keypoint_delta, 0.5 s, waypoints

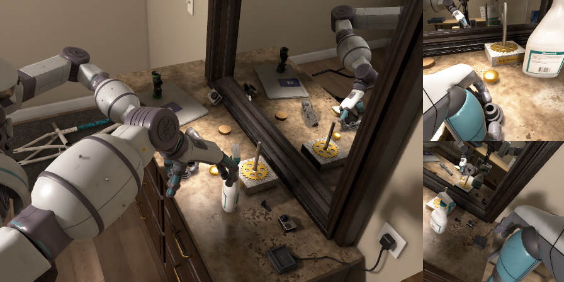R 10 728 673, 0 100 0, 93 0 38, 119, tips 21 -14 152, 30 130 154, 6 130 155. L -42 1144 1100, 23 87 -44, -91 3 -42, 24, tips 24 -27 133, 25 -89 135, 9 -54 82. Base. Camera 2052, 4 66 75, 100 -5 0

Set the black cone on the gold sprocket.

R500500500 L500469500513500506487501493t500492498i501508497m500498497 B500500500
